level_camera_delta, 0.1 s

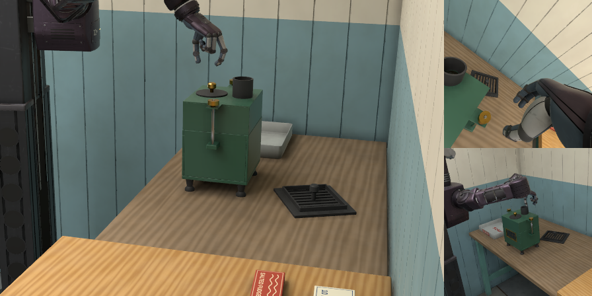R -26 307 1693, 0 100 0, 93 0 -37, 40, tips 12 13 105, 20 66 105, 5 66 105, -8 34 56, -18 33 51. Base. Camera 683, 1 30 95, 100 -3 0

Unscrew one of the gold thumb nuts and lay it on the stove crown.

R502507501500500500501t500501500i500499501m500500500r500500500l500500500 B500500500
